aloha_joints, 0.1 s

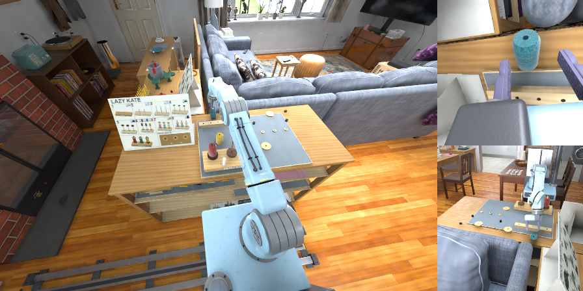R joints -5 70 -4 39 -2 57 -18, 844 81 104, 37 15 -91, 4 -99 -15, 59. Torso joints 535. Base. Head -10 52. Camera 14 171 716, 61 -11 -79, -18 -98 0
[-0.091, 1.226, -0.063, 0.673, -0.029, 1.000, -0.316, 0.82, 0.535, 0.000, 0.000, 0.000, -0.176, 0.906]

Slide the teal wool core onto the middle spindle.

[-0.090, 1.260, -0.055, 0.676, -0.012, 0.953, -0.301, 0.82, 0.535, 0.000, 0.000, 0.000, -0.176, 0.906]
